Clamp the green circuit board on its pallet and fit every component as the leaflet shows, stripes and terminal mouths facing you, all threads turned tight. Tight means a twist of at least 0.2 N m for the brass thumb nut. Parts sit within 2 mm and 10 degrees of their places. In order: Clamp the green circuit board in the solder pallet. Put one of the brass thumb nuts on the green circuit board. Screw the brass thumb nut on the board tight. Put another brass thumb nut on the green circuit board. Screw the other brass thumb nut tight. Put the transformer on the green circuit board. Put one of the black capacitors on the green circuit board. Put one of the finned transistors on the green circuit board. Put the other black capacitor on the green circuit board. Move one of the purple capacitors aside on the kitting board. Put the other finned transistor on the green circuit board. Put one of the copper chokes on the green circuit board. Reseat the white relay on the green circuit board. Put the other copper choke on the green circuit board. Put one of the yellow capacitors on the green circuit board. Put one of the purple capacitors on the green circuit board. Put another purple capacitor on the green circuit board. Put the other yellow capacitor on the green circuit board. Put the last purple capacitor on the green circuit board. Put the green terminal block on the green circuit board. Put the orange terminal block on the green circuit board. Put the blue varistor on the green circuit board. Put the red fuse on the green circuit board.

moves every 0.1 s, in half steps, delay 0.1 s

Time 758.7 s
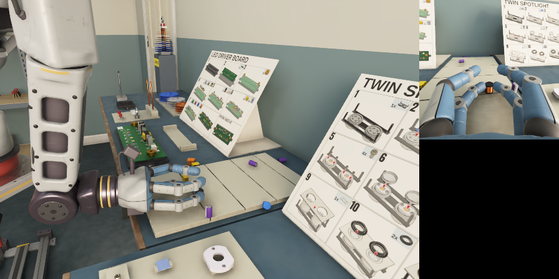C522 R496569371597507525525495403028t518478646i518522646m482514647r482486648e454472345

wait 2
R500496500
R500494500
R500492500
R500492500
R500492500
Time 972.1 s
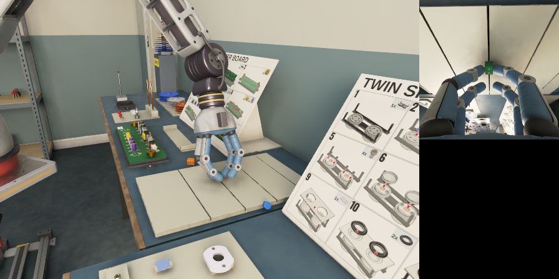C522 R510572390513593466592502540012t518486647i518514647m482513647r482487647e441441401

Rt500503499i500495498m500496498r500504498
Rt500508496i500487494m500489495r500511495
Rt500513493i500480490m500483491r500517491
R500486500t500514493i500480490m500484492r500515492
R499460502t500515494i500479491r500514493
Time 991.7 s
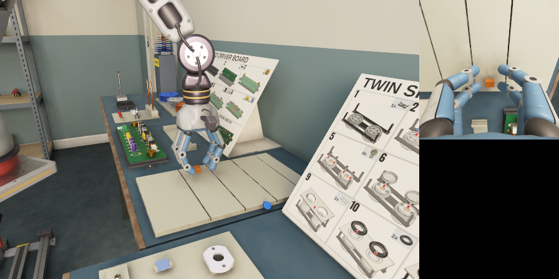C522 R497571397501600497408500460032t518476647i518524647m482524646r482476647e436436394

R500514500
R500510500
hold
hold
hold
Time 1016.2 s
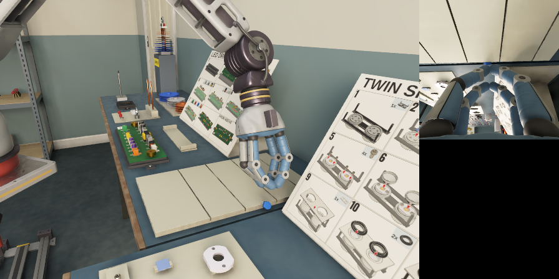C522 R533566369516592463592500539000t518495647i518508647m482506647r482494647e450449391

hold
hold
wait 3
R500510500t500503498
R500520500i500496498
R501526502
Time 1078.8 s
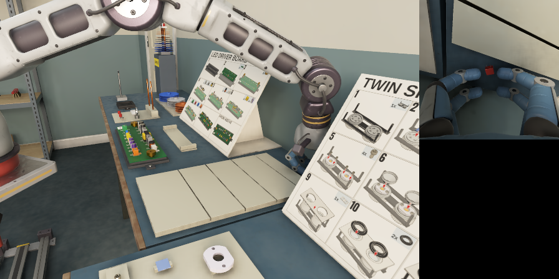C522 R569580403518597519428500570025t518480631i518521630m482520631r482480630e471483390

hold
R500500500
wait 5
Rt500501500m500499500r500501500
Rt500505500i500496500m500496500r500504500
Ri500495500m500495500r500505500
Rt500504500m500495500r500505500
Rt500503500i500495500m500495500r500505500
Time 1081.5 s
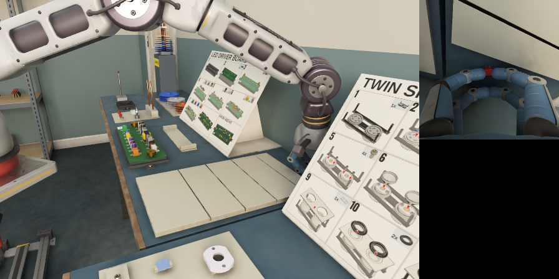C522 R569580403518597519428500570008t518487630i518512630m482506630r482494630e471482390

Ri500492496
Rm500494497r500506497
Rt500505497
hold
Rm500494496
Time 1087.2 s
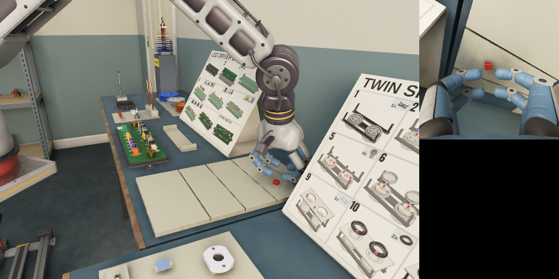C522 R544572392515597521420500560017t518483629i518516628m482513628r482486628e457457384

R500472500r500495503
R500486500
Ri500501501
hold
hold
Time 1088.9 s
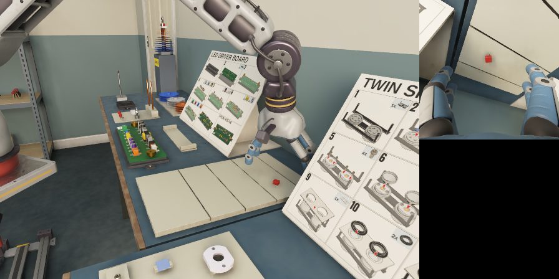C522 R544568392515597521420500560126t518426647i518574647m482574647r482426646e455455384

R493498498505534509500t500512500i500491500m500491500r500510500
R492498500504550515500t500509500i500490500m500490500r500510500
R490498503505564519500t500506500i500490500m500490500r500510500
R491498505507570519500t500504500i500490500m500490500r500510500
R492496502507574519500t500504500i500489500m500489500r500511500
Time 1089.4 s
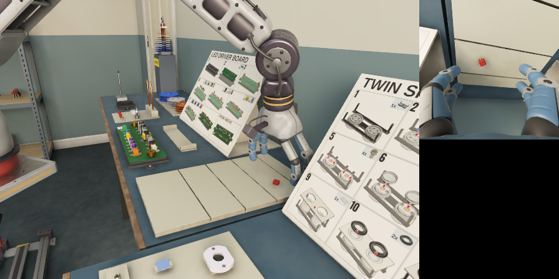C522 R542567392512597519453489587101t518442647i518559647m482559647r482441647e455455385

R493498504505574519500t500505500i500489500m500489500r500511500
R493498506503576518500t500506500i500489500m500489500r500511500
R496498507502576516500t500507500i500489500m500489500r500511500
R500496506502576516500t500508500i500489500m500489500r500512500
R502498508504576515500t500508500i500489500m500489500r500512500
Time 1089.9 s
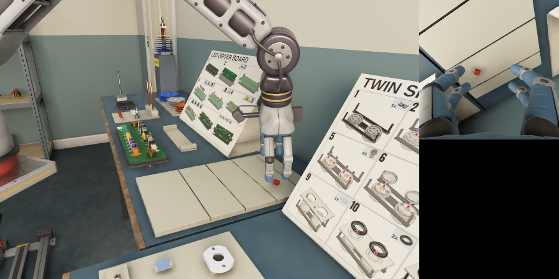C522 R540567394508598515521483596076t518451647i518543647m482543647r482458647e455455387

R502498506502576514500t500508500i500489500m500489500r500512500
R504498505501576512500t500508500i500488500m500488500r500512500
R504500505501576512500t500509500i500488500m500488500r500512500
R505500503501578512500t500510500i500493500m500494500r500505500
R506500500499578511500t500510500i500494500m500494500r500505500
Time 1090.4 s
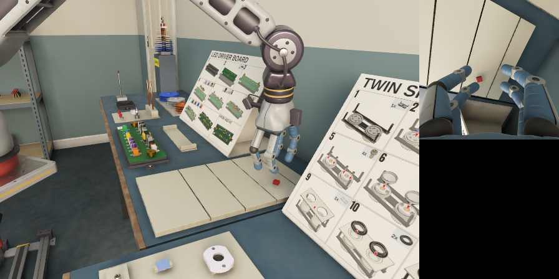C522 R541566395506599512575488565048t518463647i518527647m482527647r482474647e456456388

R508500500498578509500t500511500i500496500m500496500
R508500500500576508500t500506500
R507500496500576508500t500506500
R507500494498576507500t500504499i500495499m500495499r500505499
R507502494497570505500i500500499m500499500r500501500
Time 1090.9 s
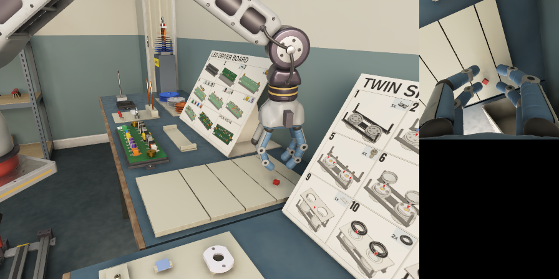C522 R543566394504600507600497493027t518477647i518521647m482521647r482479647e458458390

R506502492497562505500
R504502491499552504500i500502500r500498500
R502502493499542502500m500501500
R502504493499532502500
R501506496499520502500
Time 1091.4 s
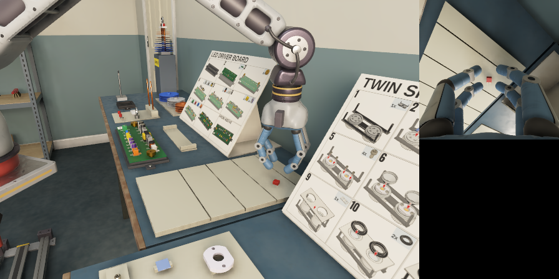C522 R544567392502600504586500449025t518479646i518521646m482520647r482480647e459460390

R501502496500510500500
R500500500
hold
hold
hold
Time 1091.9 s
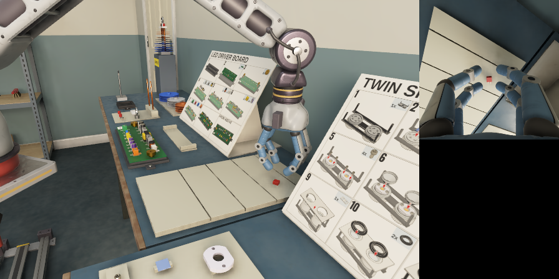C522 R544567392502600503581500441025t518479646i518521646m482520647r482479646e459460390

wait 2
R500500500500498500500
R500506500500496500500
R499510502500494500500
R499512502500494500500
R499512502500494500500
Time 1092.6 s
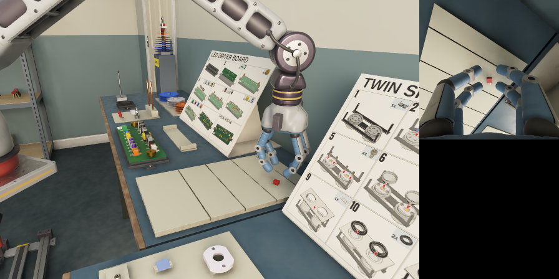C522 R544569392502600503583500444025t518479646i518521646m482520647r482479646e459461390

R498512501
R500512500
R500512500
R500514500
R500512500
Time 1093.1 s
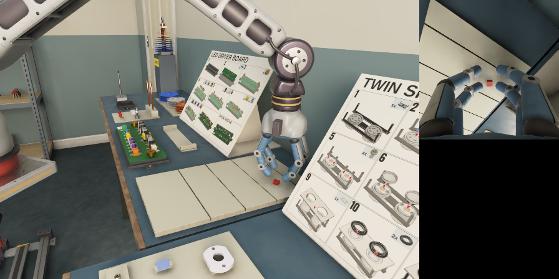C522 R544572392502600503584500446025t518479646i518521646m482520647r482479646e461462390

R500512500
R500508500
R500508500
R500506500
R500504500
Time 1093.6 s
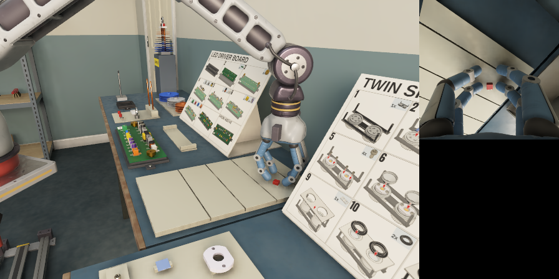C522 R544575392502600503584500446025t518479646i518521646m482520647r482479646e461463390

R500500500
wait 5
Rt500502500i500498500m500497500r500502500
Rt500504500i500496500m500495500r500504500
Ri500496500m500495500r500504500
Rt500504500i500496500m500495500r500504500
Rt500504500i500496500m500495500r500504500
Rt500504500i500496500m500495500r500504500
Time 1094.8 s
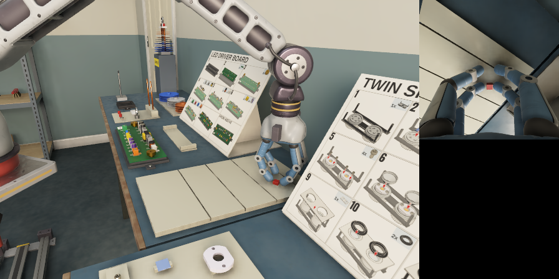C522 R544574392502600503584500446014t518485646i518516646m482514647r482484646e461463390

Rt500504500i500496500m500495500r500505500
Rt500504500i500495500m500499499r500500501
Rt500504500i500495500m500500499r500500499
Rt500504500i500495500r500499499
Rt500504501i500495500
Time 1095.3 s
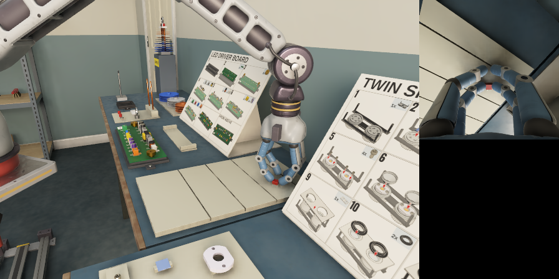C522 R544574392502600503584500446001t518492646i518509647m482513647r482485646e461463390

Rt500504500i500495500
Rt500501499i500498499m500497499r500503499
R500502500t500503497i500493496m500492497r500508497
Rt500501498i500496497m500495498r500505498
Rr500504499
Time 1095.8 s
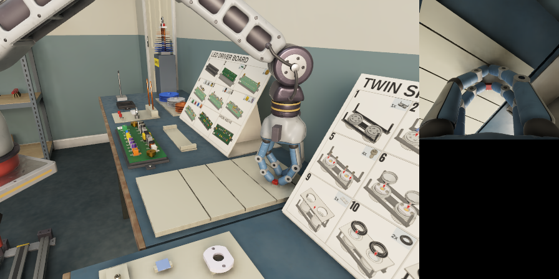C522 R544575392502600503584500446000t518493646i518506646m482511646r482486646e461464390

Rm500496499
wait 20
R493478498504498501500
R484458494513496502500
R463458481533494507500
R445478474557490509500
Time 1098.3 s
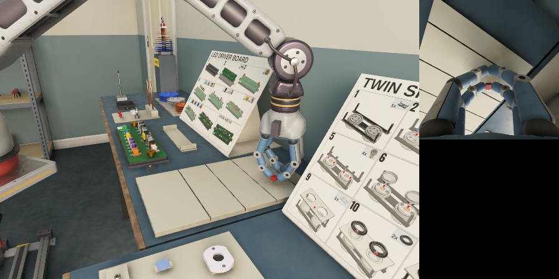C522 R542570392501600507585503447000t518493646i518506645m482511646r482486646e459461388

R439486468571490503500
R441492469577494495500
R445496468579500486500
R448500469577508478500
R448502471573518471500
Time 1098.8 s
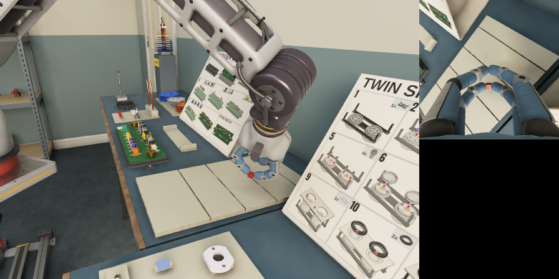C522 R526565385502573568588531464000t518493646i518506645m482511646r482486646e454460362

R448504471567528466500
R447504474560538462500
R446506478551546460500
R441506482537556460500
R438506486525562464500
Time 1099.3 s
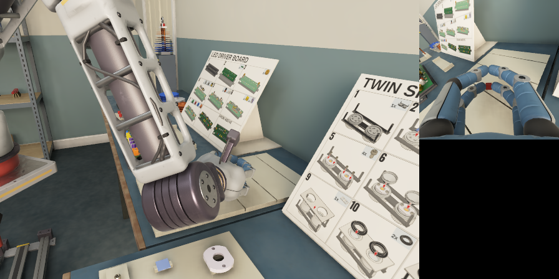C522 R514565379545522587584524451000t518493646i518506645m482511646r482486646e450466343

R439504490508564471500
R442508494496560478500
R446508494485552485500
R453508495481542493500
R460508497483528499500
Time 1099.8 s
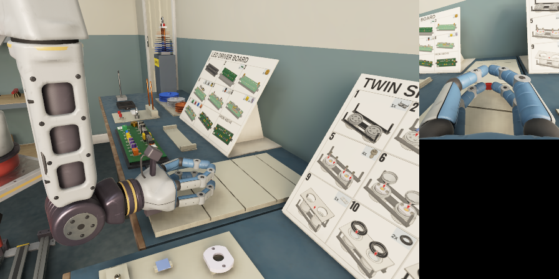C522 R499566376586507551551508414000t518493646i518506645m482511646r482486646e449467341

R468508497487518499500
R480506497
hold
hold
hold
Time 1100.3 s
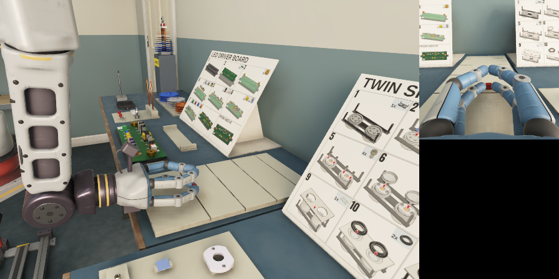C522 R494567375591510541541501409000t518493646i518506645m482511646r482486646e449468341

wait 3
R500502500
R500506500500502500500
R501510502
R502510501
R502506501
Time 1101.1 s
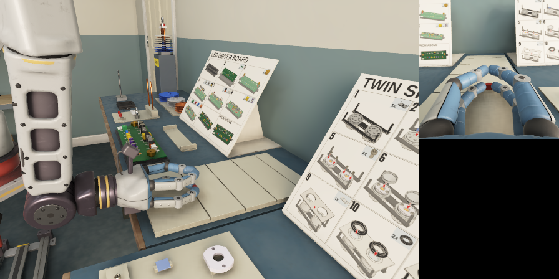C522 R494569375591510540540501408000t518493646i518506645m482511646r482486646e451470341

R502504501
R502504501
R500504500
hold
R500502500
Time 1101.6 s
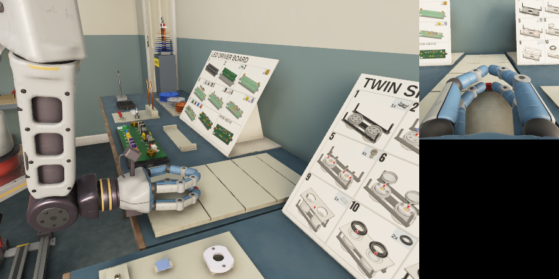C522 R494570375591510540540501408000t518493646i518506645m482511646r482486646e451470341

R500502500
hold
hold
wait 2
R500502500
hold
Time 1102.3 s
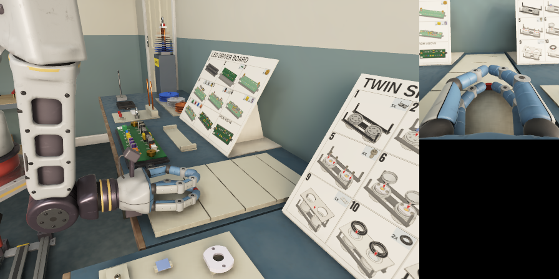C522 R494570375591510540540501408000t518493646i518506645m482511646r482486646e451471340

R500504500
hold
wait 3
Rt500501500i500499500m500497499r500503499
Rt500496501i500504501m500501500r500500499
Rt500491501i500510501m500506500r500497500
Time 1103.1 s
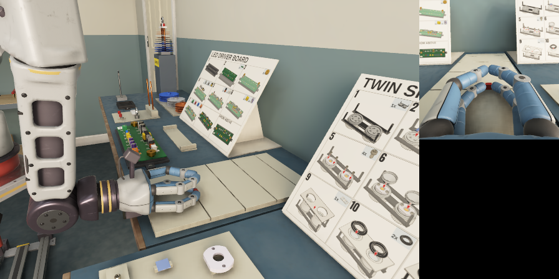C522 R494571375591510540540501408000t518492646i518507646m482512646r482485646e451471340

Rt500490501i500512501m500507501r500496501
Rm500506500
Rm500503500
Rr500499500
hold
hold
